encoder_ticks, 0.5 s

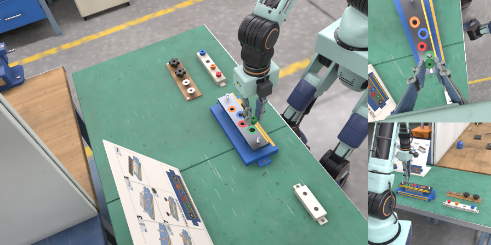R joints 15 25 19 103 -10 53 -67, 508 7 133, 0 0 -100, -97 25 0, 23. Torso joints 328. Camera 927 397 841, -28 -56 -78, -79 59 -13
2214,2333,2267,3223,1936,2653,1287,23,328

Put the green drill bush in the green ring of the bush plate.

2209,2366,2257,3247,1921,2597,1295,0,328
